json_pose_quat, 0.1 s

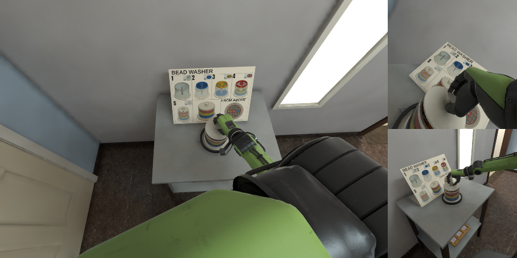R 443 -310 144, 41 -4 -91, 91 -8 41, 23, tips 14 28 124, 24 66 125, 6 66 125, -10 43 56. Base. Camera 109 -28 886, 44 -20 -88, -42 -91 0
{"arm": {"position": [0.443, -0.310, 0.144], "rotation": [0.154, 0.723, 0.659, 0.140], "gripper": 0.023, "thumb": [0.014, 0.028, 0.124], "index": [0.024, 0.066, 0.125], "middle": [0.006, 0.066, 0.125], "ring": [-0.010, 0.043, 0.056]}, "base": [0.000, 0.000, 0.000]}

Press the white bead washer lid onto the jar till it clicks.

{"arm": {"rotation": [0.153, 0.723, 0.658, 0.144], "gripper": 0.008, "thumb": [0.015, 0.046, 0.118], "index": [0.022, 0.057, 0.122], "middle": [0.006, 0.058, 0.121], "ring": [-0.010, 0.042, 0.057]}}
